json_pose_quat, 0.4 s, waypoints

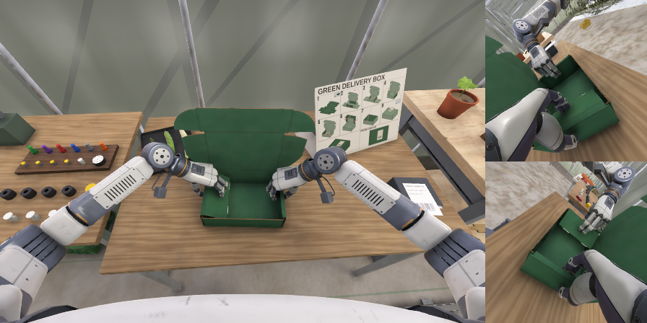R 460 -129 857, 2 1 -100, 5 100 1, 15, tips 15 32 125, 24 62 125, 7 62 125, -10 40 65, -22 39 60. L 463 107 873, 0 -9 -100, -2 100 -9, 51, tips 15 -14 125, 24 -80 125, 6 -80 125, -10 -40 66, -22 -39 60. Base. Head 0 53. Camera 122 1 1491, 61 0 -79, 0 -100 0
{"right": {"position": [0.460, -0.129, 0.857], "rotation": [0.009, 0.027, 1.000, 0.005], "gripper": 0.015, "thumb": [0.015, 0.032, 0.125], "index": [0.024, 0.062, 0.125], "middle": [0.007, 0.062, 0.125], "ring": [-0.010, 0.040, 0.065], "little": [-0.022, 0.039, 0.060]}, "left": {"position": [0.463, 0.107, 0.873], "rotation": [0.001, -0.008, 0.999, -0.045], "gripper": 0.051, "thumb": [0.015, -0.014, 0.125], "index": [0.024, -0.080, 0.125], "middle": [0.006, -0.080, 0.125], "ring": [-0.010, -0.040, 0.066], "little": [-0.022, -0.039, 0.060]}, "base": [0.000, 0.000, 0.000], "head": [-0.001, 0.918]}

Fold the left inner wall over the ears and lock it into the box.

{"right": {"position": [0.452, -0.132, 0.840], "rotation": [-0.009, 0.023, 1.000, -0.004], "thumb": [0.015, 0.032, 0.124], "index": [0.023, 0.061, 0.125], "ring": [-0.010, 0.040, 0.072], "little": [-0.021, 0.039, 0.059]}, "left": {"position": [0.459, 0.109, 0.868], "rotation": [0.001, -0.008, 1.000, 0.002], "gripper": 0.044, "thumb": [0.015, -0.019, 0.125], "index": [0.024, -0.075, 0.125], "middle": [0.005, -0.080, 0.125], "little": [-0.021, -0.039, 0.060]}, "base": [0.000, -0.001, 0.000]}
